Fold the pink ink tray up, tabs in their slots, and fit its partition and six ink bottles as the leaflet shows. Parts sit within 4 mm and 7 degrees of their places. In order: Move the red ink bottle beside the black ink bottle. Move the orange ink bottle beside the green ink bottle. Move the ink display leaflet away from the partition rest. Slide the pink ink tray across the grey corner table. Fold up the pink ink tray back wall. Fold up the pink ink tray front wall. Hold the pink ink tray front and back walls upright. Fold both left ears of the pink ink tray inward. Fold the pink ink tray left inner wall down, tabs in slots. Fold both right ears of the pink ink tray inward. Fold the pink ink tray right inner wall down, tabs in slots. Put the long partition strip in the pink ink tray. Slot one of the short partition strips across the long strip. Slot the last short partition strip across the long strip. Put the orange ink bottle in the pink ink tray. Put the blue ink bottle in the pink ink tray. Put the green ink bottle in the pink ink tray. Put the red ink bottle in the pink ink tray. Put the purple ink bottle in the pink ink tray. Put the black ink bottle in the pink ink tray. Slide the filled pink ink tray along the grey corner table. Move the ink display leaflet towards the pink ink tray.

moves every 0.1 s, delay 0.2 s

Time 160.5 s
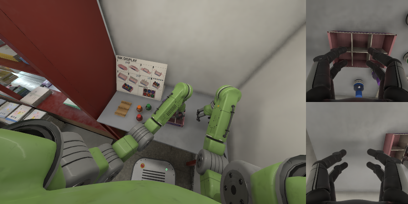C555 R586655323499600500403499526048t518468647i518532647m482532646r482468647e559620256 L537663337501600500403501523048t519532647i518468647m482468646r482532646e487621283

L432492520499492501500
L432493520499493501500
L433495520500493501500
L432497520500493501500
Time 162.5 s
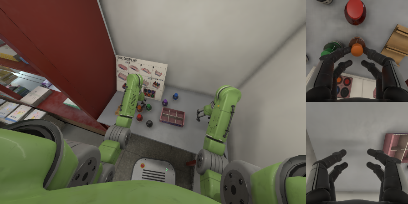C555 R586655323500600500403500526048t518468647i518532647m482532646r482468647e560620256 L475666357499600500400499500025t519520647i518479648m482482647r482518647e461622284

Lt500489496i500516495m500510496r500490496
Lt500486495i500520493m500513494r500486494
hold
Li500519493r500494497
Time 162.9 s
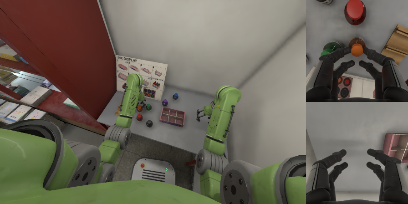C555 R586655323500600500403500526048t518468647i518532647m482532646r482468647e560620256 L475667357499600500400499500023t519519647i518480647m482489644r482511644e461623284

L500496499r500496498
L500490499
L500477499
L503467497
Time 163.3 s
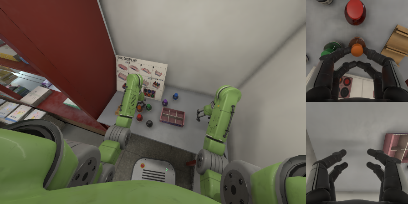C555 R586655323500600500403500526048t518468647i518532647m482532646r482468647e560620256 L475666357499600500400499500022t519519647i518481647m482493642r482506642e461622283

L519466486500502500500
L537473475499505500500
L551480473499507500500
L558486478499507500500
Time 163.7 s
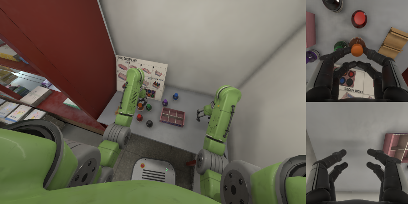C555 R586655323500600500403500526048t518468647i518532647m482532646r482468647e560620256 L480654354500600501400500502022t519519647i518481647m482493642r482506642e462617283

L561492484499507500500
L562496487500507500500
L562501487500507499500
L561505485500507499500
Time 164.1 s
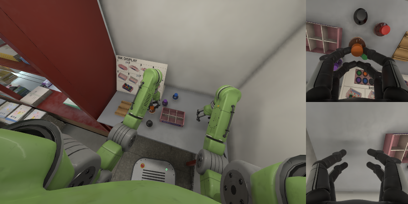C555 R586655323500600500403500526048t518468647i518532647m482532646r482468647e560620256 L504649346499600500401499512022t519519647i518481647m482493642r482506642e470613281

L559508480500507499500
L554509477500507499500
L539507480500506499500
L522504487
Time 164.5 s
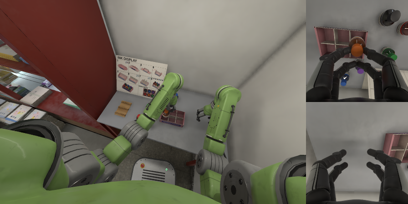C555 R586655323500600500403500526048t518468647i518532647m482532646r482468647e560620256 L528652340498600500402498521022t519519647i518481647m482493642r482506642e481614283

L508502494
hold
hold
Le494480495
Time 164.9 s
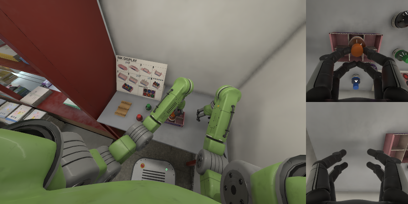C555 R586655323500600500403500526048t518468647i518532647m482532646r482468647e559620256 L537654336499600500403499525022t519519647i518481647m482493642r482506642e486616283

hold
hold
L500502498500501499500
L501505497
L500510498499501499500
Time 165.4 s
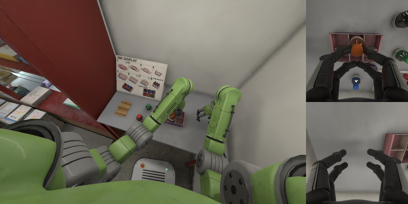C555 R586655323500600500403499526048t518468647i518532647m482532646r482468647e560620256 L537654335499600500403499525022t519519647i518481647m482493642r482506642e486616283

L500514499
L499520499
L499522499
L499517499
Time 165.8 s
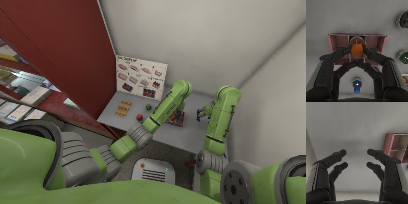C555 R586655323500600500403500526048t518468647i518532647m482532646r482468647e560620256 L538659335500600499404500526022t519519647i518481647m482493642r482506642e486619283

L499510499
L499505499
L499501499
hold
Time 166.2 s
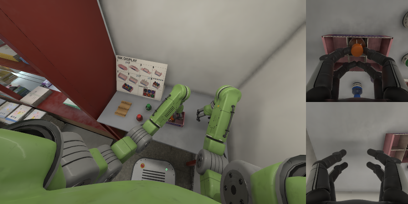C555 R586655323500600500403500526048t518468647i518532647m482532646r482468647e560620256 L538666335500600499404500526022t519519647i518481647m482493642r482506642e485623282

hold
R486501523e501496519 Lt500490497i500515496m500503499r500497499
R473503547e501491536 Lt500497499i500505499m500501500r500499500
R465504561e499487547 L499495500t500501500i500499500m500499500r500501500
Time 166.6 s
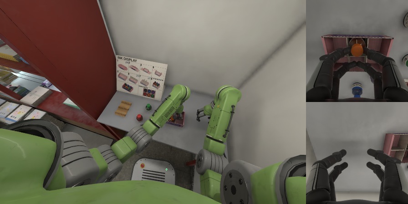C555 R586655324500600500403500526048t518468647i518532647m482532646r482468647e560620256 L538666335500600499404500526022t519519647i518481647m482493642r482506642e485624282

R464505562e497490549 L499488500t500501500m500499500r500501500
R465504561e495493551 L499478499t500502500i500498500m500498500r500502500
R465503560e492493552 L496471500t500502500i500498500m500497500r500503500
R465503559502500500500 L479471510t500504500i500496500m500491502r500510502
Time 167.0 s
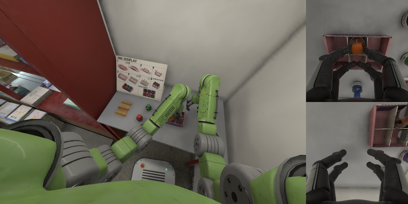C555 R572658347500600498403500526048t518468647i518532647m482532646r482468647e559616272 L538664335500600500404501526025t519520647i518479647m482492643r482507643e485623282

R465503559 L460478522t500502500i500498500m500489503r500512503
R466503558e493492529 L448492529i500499499m500489503r500511503e476480505
R467503556e487474549 L445504531500500501500m500492502r500508502e476487505
R475502542 L444512531e478496506
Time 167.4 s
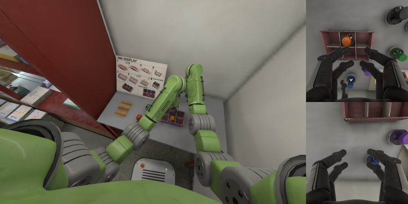C555 R559660372500600498403500525048t518468647i518532647m482532646r482468647e556611295 L527654341501600500404501526031t519524647i518476647m482483645r482517645e482617283

R485499524 L443514532m500497501
R495499508502501500500 L446512530
L451509526
L468505516
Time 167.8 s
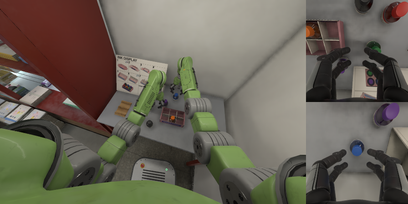C555 R551660386500600498403501526048t518468647i518532647m482532646r482468647e552601309 L505657353501600499404501526031t519524647i518476646m482477646r482522646e473613285

R500499499 L486501507
hold
hold
hold
